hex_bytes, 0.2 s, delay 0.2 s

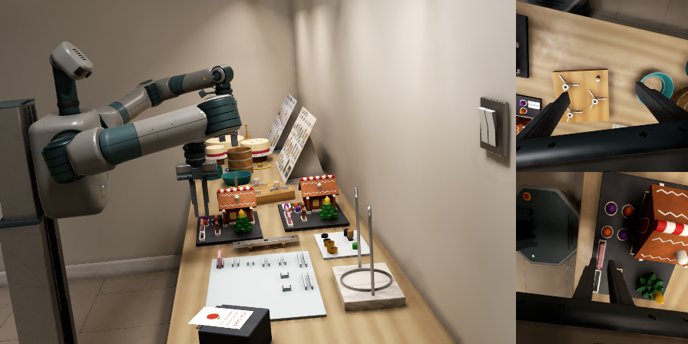R -230 563 1871, 0 100 0, 100 0 8, 21. L -151 418 2324, 0 100 0, -40 0 92, 128. Base. Camera 643, -2 23 97, 100 8 0

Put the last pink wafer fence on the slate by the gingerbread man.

5C68B97C47FB804816D558007FB7FF800800800000800800800
